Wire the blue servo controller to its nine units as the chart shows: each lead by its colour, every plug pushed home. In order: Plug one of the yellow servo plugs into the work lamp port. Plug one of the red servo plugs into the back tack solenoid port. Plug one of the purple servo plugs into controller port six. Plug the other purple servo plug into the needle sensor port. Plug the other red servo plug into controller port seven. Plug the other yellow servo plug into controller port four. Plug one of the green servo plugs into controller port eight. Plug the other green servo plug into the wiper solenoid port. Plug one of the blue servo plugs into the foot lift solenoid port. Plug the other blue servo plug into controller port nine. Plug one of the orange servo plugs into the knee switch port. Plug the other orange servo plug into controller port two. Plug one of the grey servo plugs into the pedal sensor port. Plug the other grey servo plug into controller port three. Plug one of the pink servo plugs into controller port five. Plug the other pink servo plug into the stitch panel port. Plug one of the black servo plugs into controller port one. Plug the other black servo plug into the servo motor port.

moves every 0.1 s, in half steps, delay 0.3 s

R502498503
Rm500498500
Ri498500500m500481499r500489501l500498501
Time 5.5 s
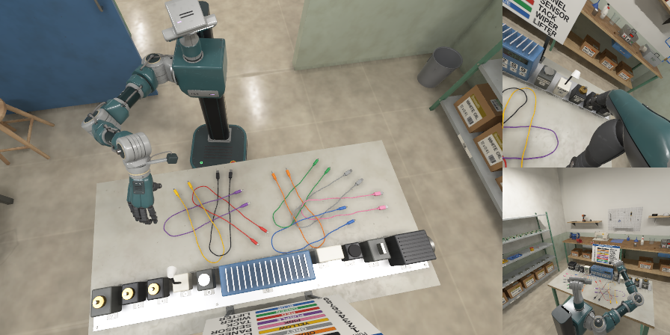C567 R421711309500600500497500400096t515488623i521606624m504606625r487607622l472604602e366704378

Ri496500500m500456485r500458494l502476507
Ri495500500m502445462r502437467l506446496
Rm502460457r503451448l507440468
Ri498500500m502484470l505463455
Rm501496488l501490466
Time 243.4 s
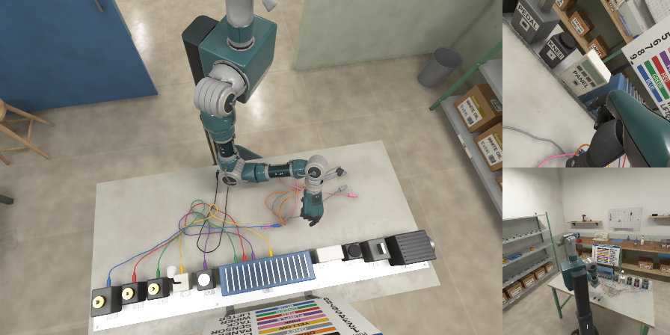C567 R554755312480598495524500403058t515497624i515596626m506544574r490540566l479539559e481738348

B491501500
R498498504 B476502499
B461503499
B451504499
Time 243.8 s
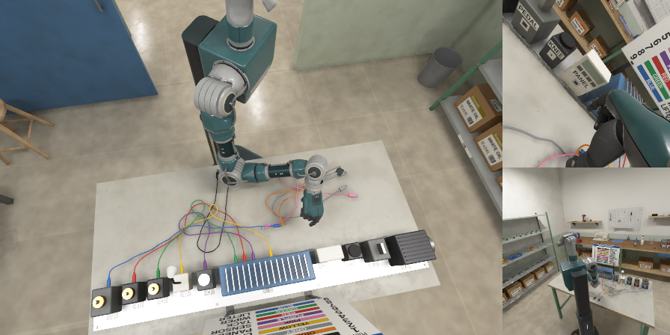C567 R554755312480598495524500403058t515497624i515596626m506544574r490540566l479539559e481738348

B450504499
B458503499
B473502499
hold
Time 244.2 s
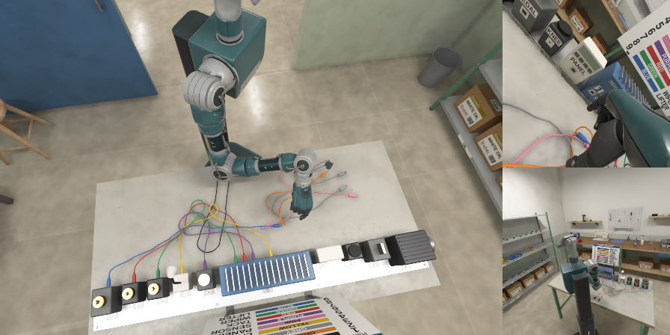C567 R542754320480598495524500403058t515497624i515596626m506544574r490540566l479539559e469738356

hold
hold
R501500502
hold
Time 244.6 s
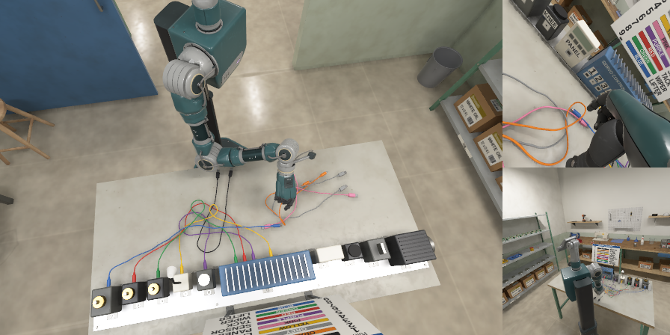C567 R531754327480598495524500403058t515497624i515596626m506544574r490540566l479539559e459738363

hold
hold
hold
hold
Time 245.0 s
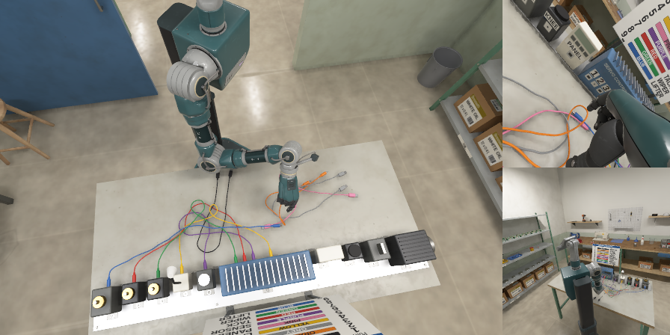C567 R533755326480598495524500403058t515497624i515596626m506544574r490540566l479539559e460738363

hold
R489504496501502494500t500501500
R480510490502502489500t500507500i500495500
R474514485503504488500t500509497i500489493
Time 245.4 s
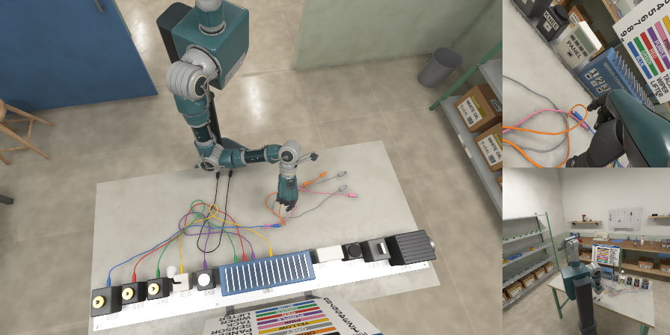C567 R532755326480598495524500403058t515497624i515596626m506544574r490540566l479539559e460738363

R472514483502504486500t500511489i500490491
R469518478504504482500t500512483i500490485
R461522474503506478500t501509486i501490488
R455522469504508475500t501511492i502490492
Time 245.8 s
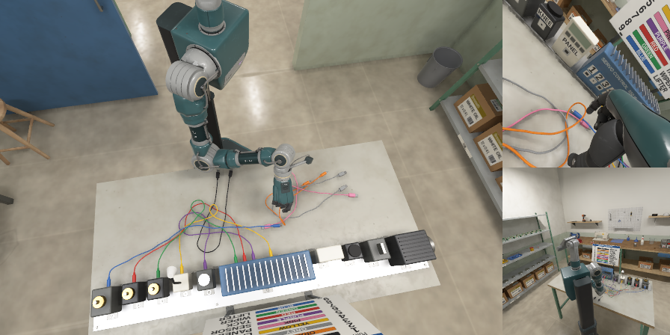C567 R529757324487599498522501402045t515505623i515586622m506544574r490540566l479539559e454739364

R453522467503508473500t501511497i501490497
R449518465504508472500t501510499i501490499
R445516463505508469500t501508500i501489500e420486517
R448516464503508470500t501506500i501495500
